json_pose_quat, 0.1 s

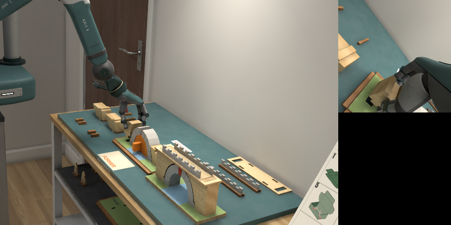R 173 533 93, 17 0 -99, 0 100 0, 35, tips 15 20 124, 21 70 125, 4 70 125. Base. Camera 1578 -203 732, -79 50 -35, 51 86 7
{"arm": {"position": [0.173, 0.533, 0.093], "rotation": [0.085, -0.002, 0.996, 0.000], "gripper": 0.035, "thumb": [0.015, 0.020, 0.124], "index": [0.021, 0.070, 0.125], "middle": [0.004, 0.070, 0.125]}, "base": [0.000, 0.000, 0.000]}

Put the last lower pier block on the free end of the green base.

{"arm": {"position": [0.172, 0.533, 0.090], "gripper": 0.020, "thumb": [0.016, 0.034, 0.122], "index": [0.020, 0.062, 0.123], "middle": [0.004, 0.065, 0.123]}}
